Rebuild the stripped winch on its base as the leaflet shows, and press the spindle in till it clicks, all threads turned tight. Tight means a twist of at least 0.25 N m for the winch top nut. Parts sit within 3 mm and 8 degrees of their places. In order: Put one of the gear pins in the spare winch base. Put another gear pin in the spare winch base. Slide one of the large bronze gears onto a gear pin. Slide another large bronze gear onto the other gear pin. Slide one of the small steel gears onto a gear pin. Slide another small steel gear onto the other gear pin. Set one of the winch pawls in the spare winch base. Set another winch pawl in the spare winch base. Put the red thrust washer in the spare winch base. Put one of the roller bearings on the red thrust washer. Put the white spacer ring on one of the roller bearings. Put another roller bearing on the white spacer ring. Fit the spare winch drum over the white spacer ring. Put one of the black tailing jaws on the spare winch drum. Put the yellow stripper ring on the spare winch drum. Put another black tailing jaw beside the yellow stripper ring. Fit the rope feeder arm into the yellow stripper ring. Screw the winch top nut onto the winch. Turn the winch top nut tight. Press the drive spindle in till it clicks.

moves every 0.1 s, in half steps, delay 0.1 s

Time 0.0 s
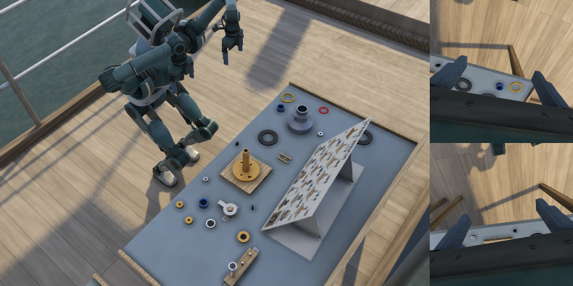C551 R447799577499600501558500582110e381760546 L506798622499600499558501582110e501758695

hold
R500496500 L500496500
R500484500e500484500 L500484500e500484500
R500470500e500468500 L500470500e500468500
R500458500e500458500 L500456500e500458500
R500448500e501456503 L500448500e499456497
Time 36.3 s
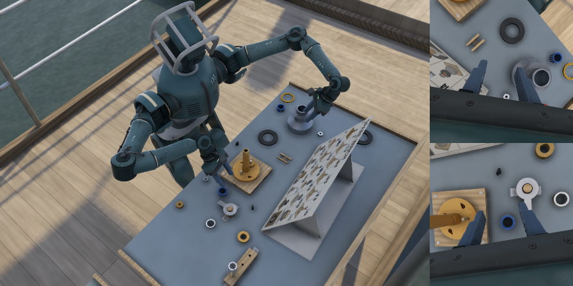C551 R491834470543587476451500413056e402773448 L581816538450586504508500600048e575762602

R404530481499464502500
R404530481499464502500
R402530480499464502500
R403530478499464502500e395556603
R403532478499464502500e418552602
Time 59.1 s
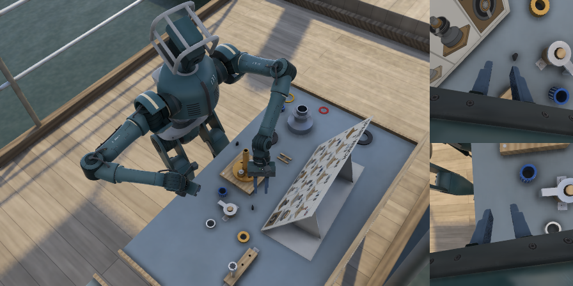C551 R461837466526586543586500448031e373786459 L527847461498587451400500503031e554762550

L464526478498484499500e458510460
L483516488499490502500
hold
L500500500500500500500
hold
L501504498
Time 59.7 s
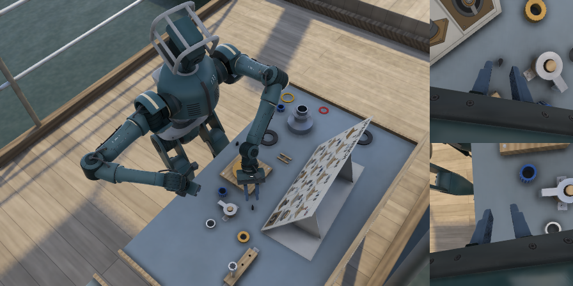C551 R461837466526586543586500448031e373786459 L520852457504587450400500492031e545763541

L500520489500492500500e497524488
L502536479500484500500e495544481
L504540476500488500500e499554482
L504534480e505552489
L500520489e504532495
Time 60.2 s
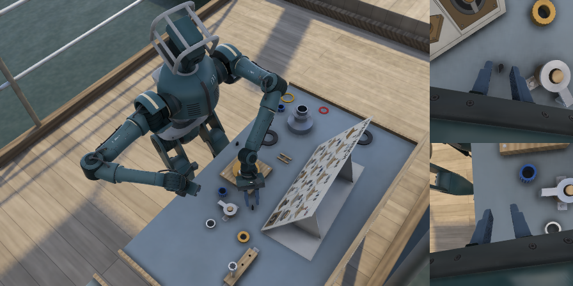C551 R461837466526586543586500448031e373785459 L521858453508587451401500485031e544771538

Le501510498
hold
L500500500500500500469
hold
hold
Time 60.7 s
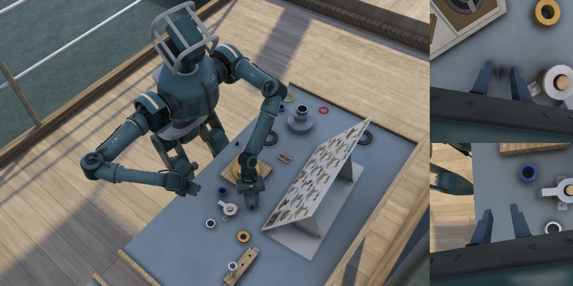C551 R461837466526586543586500448031e373785459 L521861452508587451401500484027e545775537

hold
hold
hold
hold
hold
L500486500500508500500
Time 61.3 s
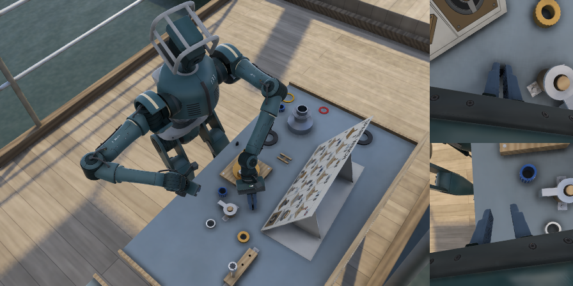C551 R461837466526586543586500448031e373785459 L521861452508587451401500484008e545775537

L503472503500518500500
L509466510500526500500
L514470517500534500500
L518478523500536500500
L520484526499536502500
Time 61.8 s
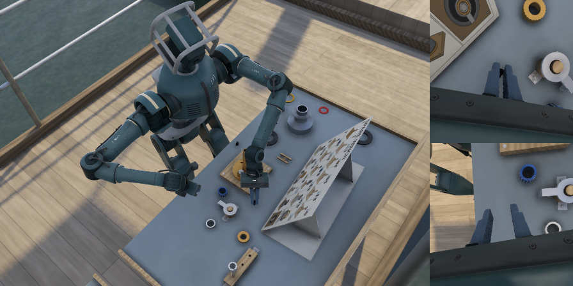C551 R461837466526586543586500448031e373785459 L524854455497587450400501507008e551773542

L519488528500538500500
L518490529500538500500
L515490532500536500500
L514492534500536500500
L509492534500538500500
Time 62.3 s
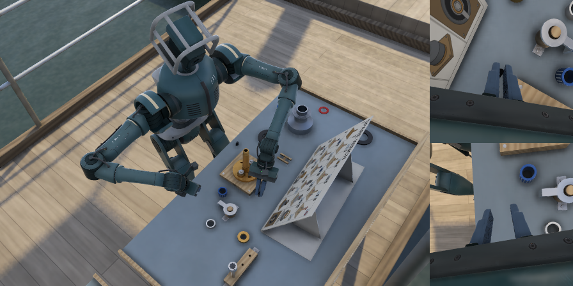C551 R461837466526586543586500448031e373785459 L528851463480587454408500540008e562777553

L507494535500538500500
L507494535500538500500
L506494537500536500500
L504494536500536500500
L501494538500538500500
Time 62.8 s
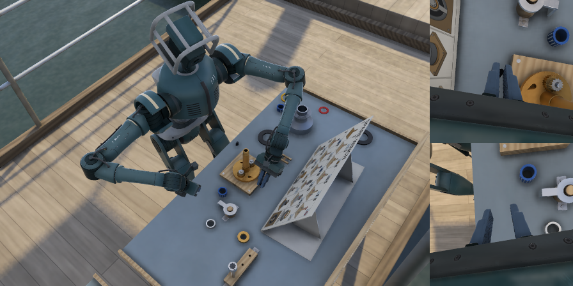C551 R461837466526586543586500448031e373785459 L530849473465586463428500569008e569783562

L500496537500538500500
L498498536501536498500
L491498535501536498500e503500508
Re502496501 L485500535500538500500
L479500530500538500500
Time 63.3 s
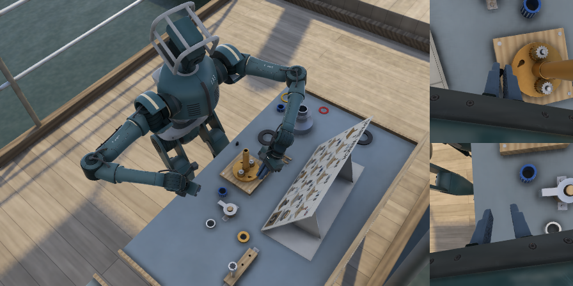C551 R461837466526586543586500448031e373786459 L529848483456587478456501590008e571786566

L475504524500536500500
L468508519502536501500
L466508514502536501500
L466508507500534500500
L471508503500530500500
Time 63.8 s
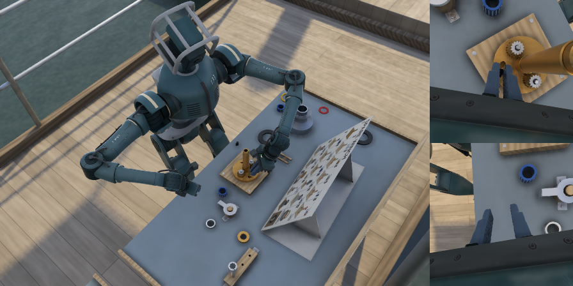C551 R461837466526586543586500448031e373785459 L521849489450587495490500599008e569788562

L482504501500518500500
hold
L500500500
hold
L500502500
L499514502500494500500
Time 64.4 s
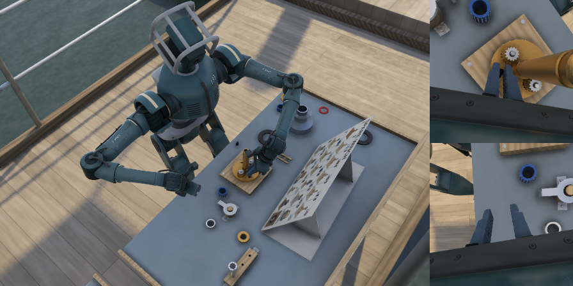C551 R461837466526586543586500448031e373785459 L518850489450587500501500600008e567790559

L501526503500490500500
L501526503
L502522501
L500514500
hold
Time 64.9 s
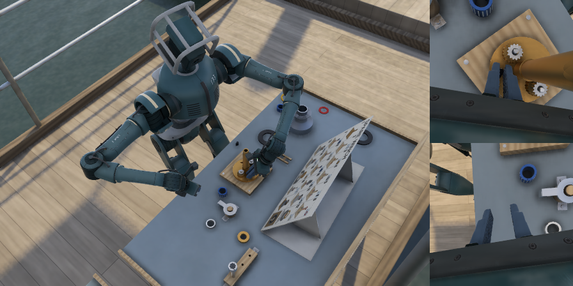C551 R461837466526586543586500448031e373785459 L518856489450586498496500600008e567792560

hold
L500502500501500498510
L500502500501500498508
hold
hold
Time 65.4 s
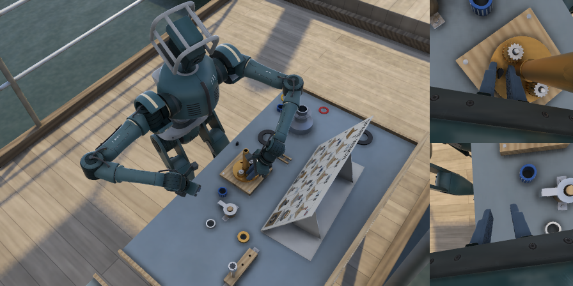C551 R461837466526586543586500448031e373785459 L518856489450587498496500600016e567792559

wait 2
R511500520 L511482500
R524502541 L523464503
R536506559 L532460511500494500500
R543508573 L537466526499490502500
R546510580 L550470547499484502500
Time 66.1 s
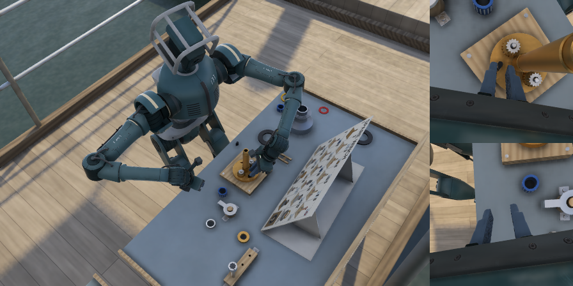C551 R465838474526586543586500448031e377784457 L522850490451587497494500600016e569789562

R549512584e560484471 L561474565502478501540e536476589
R549512584e569482471 L566476574502476501540
R549512584e583484472 L565478578500478500540
R549514584503500499500e591488476 L564482579500478500540
R549514584e599488481 L564484579502476501537
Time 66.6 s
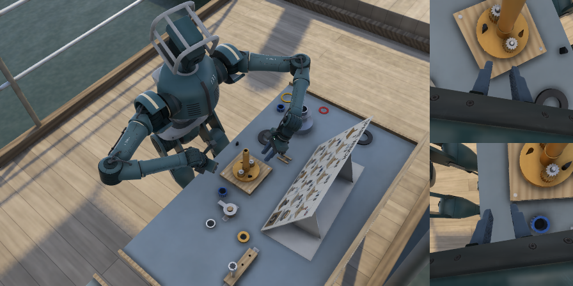C551 R478841497525587543586501448031e395780449 L538843508452587487475501597035e578784587

R549514584 L564486579502476501500
R549514584 L564486579500478500500
R549516584 L564486579500478500500
R550518582 L564488579502476501500
R549518579e614500523 L564490579502476501500
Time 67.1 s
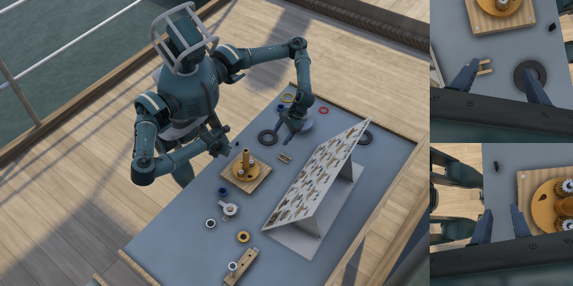C551 R492846519525587543586501448031e425778446 L555839530455586476454501589072e577784617

R545520573e608502533 L560492578500478500500
R535520561500502500500 L546500561500482500500
R525520543 L528508540500488500500
R515512521 L514506519
hold
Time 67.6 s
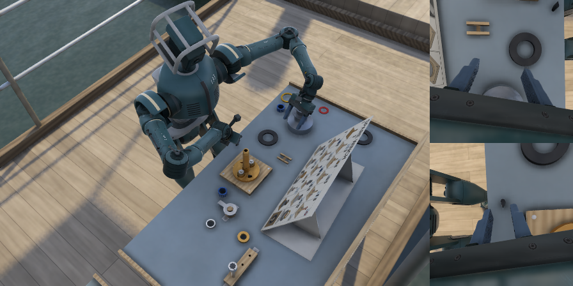C551 R502851537525587543585501448031e451780453 L569838548460586468438500579072e570786636

L500500500
hold
R500502500500502500500
R506520507500510500500
R510540513500516500500
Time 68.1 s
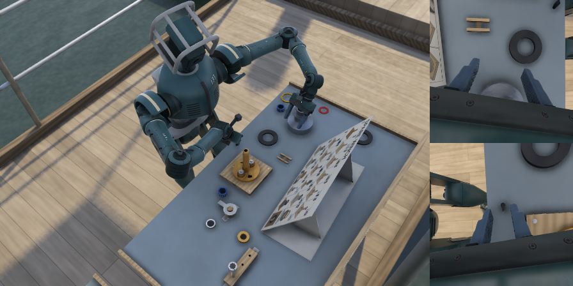C551 R503852538526587543585501447031e452781454 L570838549460586468438500579072e570786637

R513542514500512500500e524532510
R512534514500506500500e523526512
R507518509e512514507
hold
R500500500
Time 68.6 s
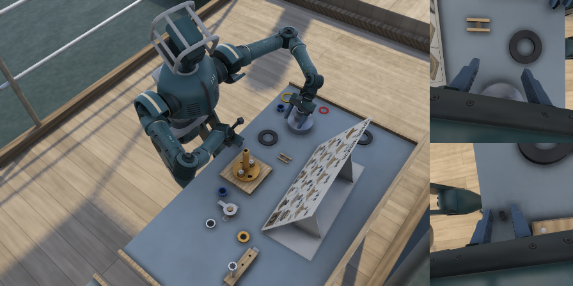C551 R506861541529587540580501440031e458788456 L570838549460586468438500579072e570786637

R500500500500500500469
hold
hold
hold
hold
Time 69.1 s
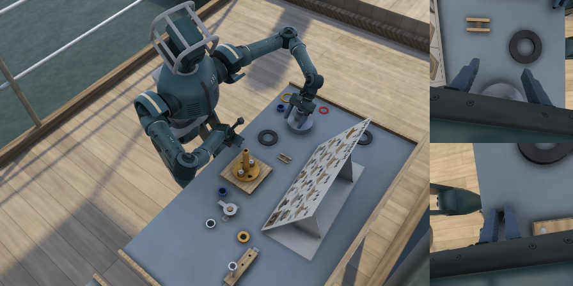C551 R506861541529587540580501440009e458788456 L570838549460586469438500579072e570786637

hold
hold
hold
R498484495500506500500
R497468488500514500500
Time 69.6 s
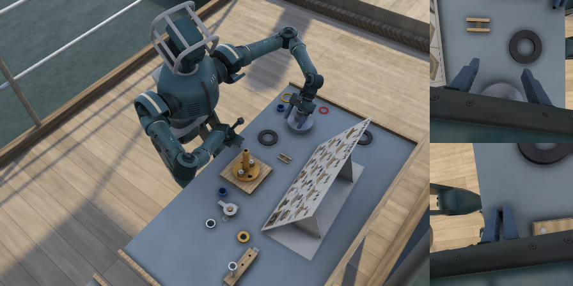C551 R506861541529587540580501439008e458788456 L570838549460586468438500579072e570786637

R495464470500524500500
R491468455500532500500
R489474445500536500500e449482476
R488480441500536500500
R488484441500536500500
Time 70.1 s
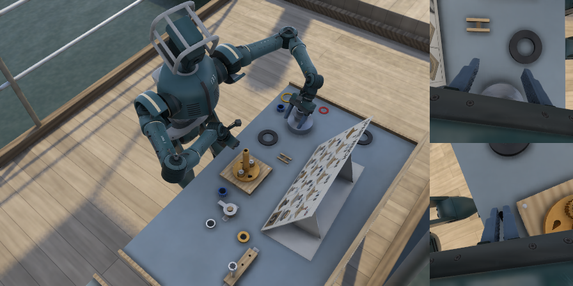C551 R503852530539587531560501420008e448784452 L570838549460586468438500579072e570786637

R489486439500534500500
R496488438500534500500
R504490439499536502500
R520496448499536502500e486498496
R536502457498536499500e512502503
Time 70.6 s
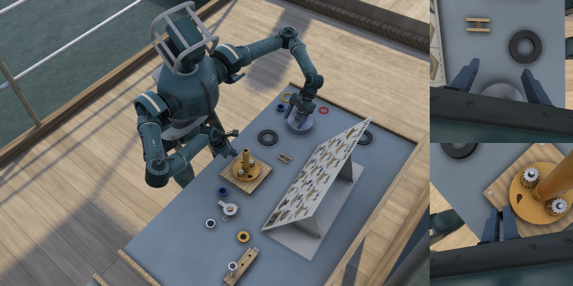C551 R503848514547587516530501405008e434783447 L570838549460586468438500579072e570786637

R545508476498532499500e533508505
R543510490500526500500e545510512
R527506498500516500500e531506509
Re508502501
R500500500
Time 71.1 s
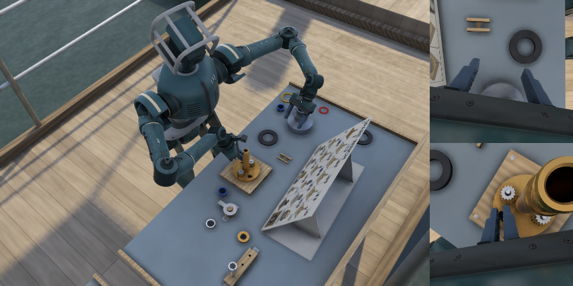C551 R512850509549587504508500400008e441785449 L570838549460586468438500579072e570786637

hold
R500502500500500500500
R498514499500508500500
R497524497500514500500
R496524498
R498520499
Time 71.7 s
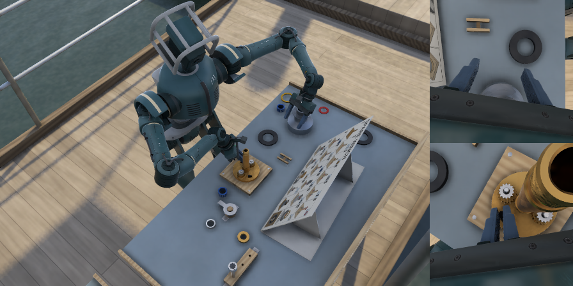C551 R512853509549587502503501400008e442787449 L570838549460586468438500579072e570786637

R500512500
hold
hold
R500500500500500500510
R500500500500500500508
